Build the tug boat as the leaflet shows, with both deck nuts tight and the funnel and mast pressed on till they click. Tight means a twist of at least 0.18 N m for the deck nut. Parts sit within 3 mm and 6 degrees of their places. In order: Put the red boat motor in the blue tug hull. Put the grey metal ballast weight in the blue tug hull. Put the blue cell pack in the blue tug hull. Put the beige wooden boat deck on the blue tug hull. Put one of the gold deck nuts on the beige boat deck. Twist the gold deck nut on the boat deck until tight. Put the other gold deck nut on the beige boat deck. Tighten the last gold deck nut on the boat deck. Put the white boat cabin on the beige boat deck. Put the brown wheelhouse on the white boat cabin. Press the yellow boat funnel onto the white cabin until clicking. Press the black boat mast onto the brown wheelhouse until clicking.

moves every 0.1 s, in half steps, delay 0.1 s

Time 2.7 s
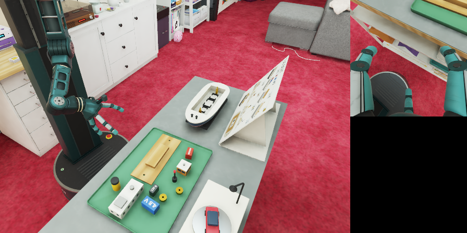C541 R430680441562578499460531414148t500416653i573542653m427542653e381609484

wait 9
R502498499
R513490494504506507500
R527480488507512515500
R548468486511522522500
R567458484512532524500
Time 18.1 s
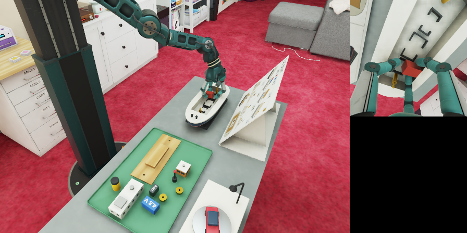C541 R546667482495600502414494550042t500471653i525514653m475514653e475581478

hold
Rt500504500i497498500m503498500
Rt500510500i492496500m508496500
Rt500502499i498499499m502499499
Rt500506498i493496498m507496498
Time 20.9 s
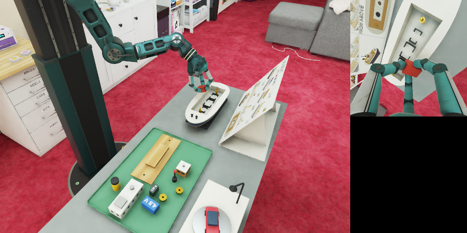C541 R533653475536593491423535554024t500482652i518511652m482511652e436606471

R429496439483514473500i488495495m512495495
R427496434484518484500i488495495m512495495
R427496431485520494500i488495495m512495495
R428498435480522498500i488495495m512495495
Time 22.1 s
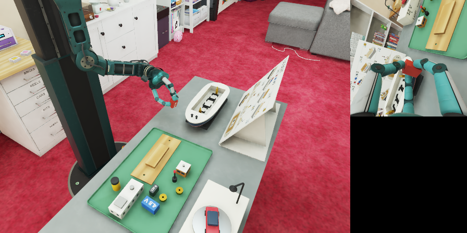C541 R499650447556542429473591533024t500482652i518511652m482511652e412609464

R494502499485504492500i488496495m512496495
Ri488496495m512496495
Ri488496495m512496495
Ri488496495m512496495
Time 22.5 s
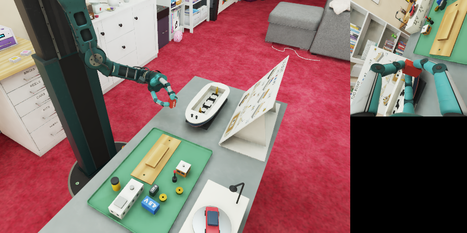C541 R497650447557528423482596522024t500482652i518511652m482511652e418609468

Ri488496495m512496495
R500508500i488496495m512496495e499508498
R500524500i488496495m512496495e500524500
R500538500i488496495m512496495e501538502
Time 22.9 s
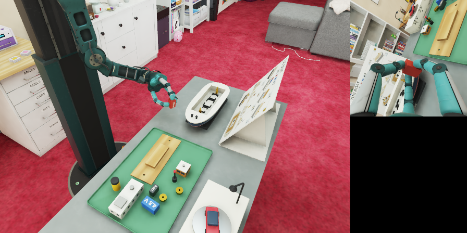C541 R497650447556529423482596522024t500482652i518511652m482511652e418610468

R500550500i488496495m512496495e505542503
R500552500t500505498i487496495m512496495e507542505
R501546502i487496495m512496495e504542502
R501540502i487496495m512496495e500542500
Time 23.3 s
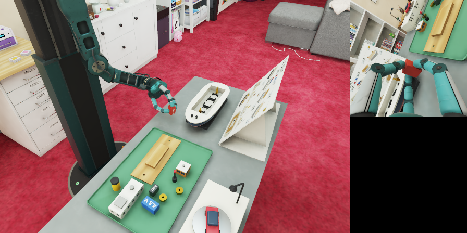C541 R497660447556529422482596522024t500482652i518511652m482511652e419618469

R500540500i487496495m513496495e500542500
R500540500i487496495m513496495e499540498
R500536500i487496495m513496495e496542498
R500526500i487496495m513496495e489540493
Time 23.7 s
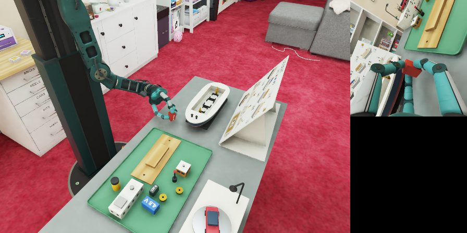C541 R497669447556529422482596522024t500482652i518511652m482511652e419627469

Ri487496495m513496495e491524495
Ri487496494m513496494
Ri487496494m513496494
Ri487496494m513496494
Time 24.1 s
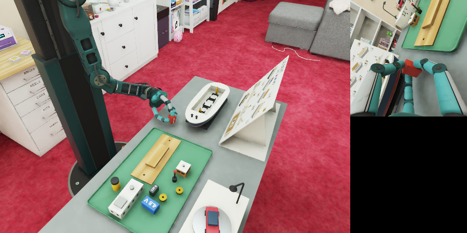C541 R497672447556529422482596522024t500482652i518511652m482511652e417632468

Ri488496495m512497495
R500504500i488496495m512497495
R500514500i488496495m512496495
R500524500i487496495m513496495
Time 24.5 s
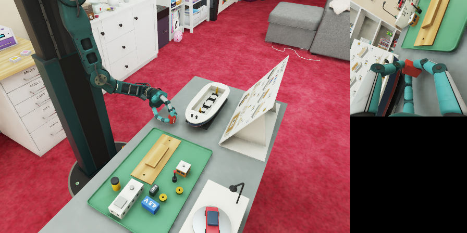C541 R497673447556529423482596522024t500482652i518511652m482511652e418632468

R501524502i487496495m513496495
R501516502i487496495m513496495
R500508500i487496494m513496494
Ri487496494m513496494
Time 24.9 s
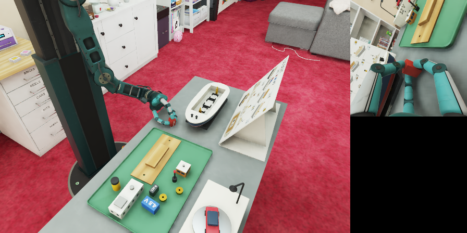C541 R497677447556529422482596522024t500482652i518511652m482511652e421632470

Ri487496494m513496494
Ri487496495m512497495
Rt500503499i491497497m509498497
Rt500501499i497499499m503499499
R500500500t500499500i501500500m499500500
Rt500499500i501501500m499501500
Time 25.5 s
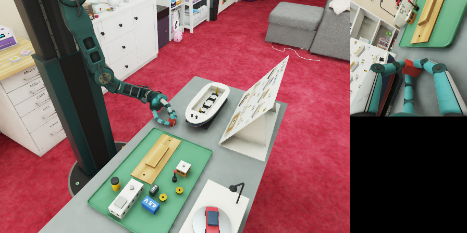C541 R497677447556529422482596522025t500481652i519511652m481511652e422632471

Rt500498500i501501500m498501500
Rt500497500i502501500m498501500
Rt500492500i505503499m495503499
Rm495503500
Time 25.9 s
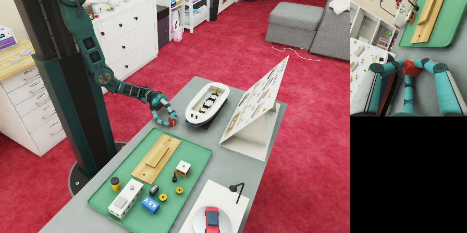C541 R497677447556529423481596522030t500479652i521512653m479512652e422632471

Rt500494501m497502500
hold
R502500499504500502500
R502498496512500508500t500499500
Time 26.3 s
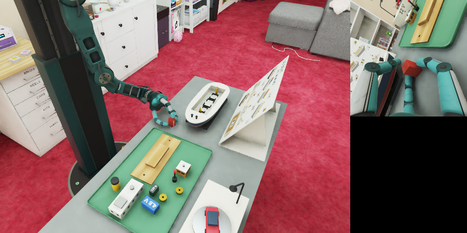C541 R497677447556529423481596522041t500472652i525514652m475514652e422632471

R502494493524502516500i500500501
R502492493535502526500
R504490492541500531500
R505490491548500533500
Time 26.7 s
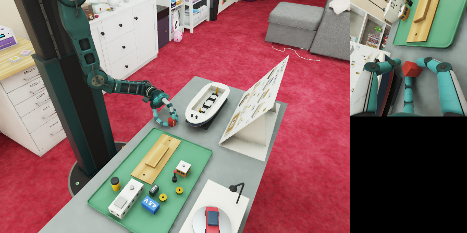C541 R498677446551547428471588538042t500471652i525515653m475514652e414632466

R508492491551500536500
R508494491551500536500
R508494491551500536500
R509496490552500537500
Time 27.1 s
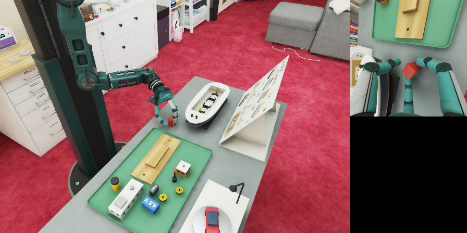C541 R499677445533581452452559565042t500471652i525515653m475514652e409632463

R509498490552500537500
R508502491552500537500
R506504492552500537500
R505506493548498536500
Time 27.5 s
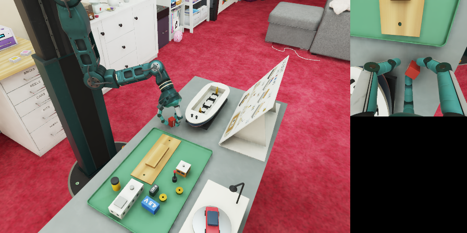C541 R500677444509599487442515580042t500471652i525515653m475514652e419632465

R505506493545498533500
R503504495537500526500
R503502497527502520500
R502502499515500511500
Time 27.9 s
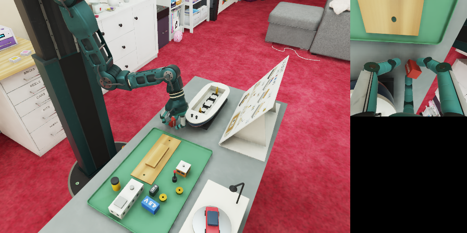C541 R500678443485597520443475578042t500471652i525515653m475514652e435629460

hold
hold
R498500501t500501500i499499500
R500502503500498500500t500505500i495497500m504498500
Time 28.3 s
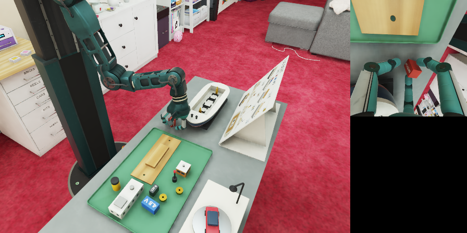C541 R500678443481594526444467576042t500471652i525515653m475514652e439628458

R503502503500494500500
Rt500505500i495497500
Rt500505500i495497499m504498500
Rt500505500i495497499m504498500
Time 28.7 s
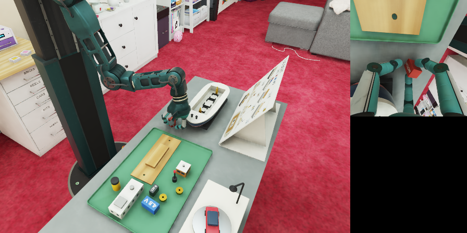C541 R500678443480595526442467575033t500476652i521512653m478512652e439628458

Rt500505500i495497500m504498500
Rt500505500i500500499m499500500
Rt500505500i500500499
Rt500505500i500500499
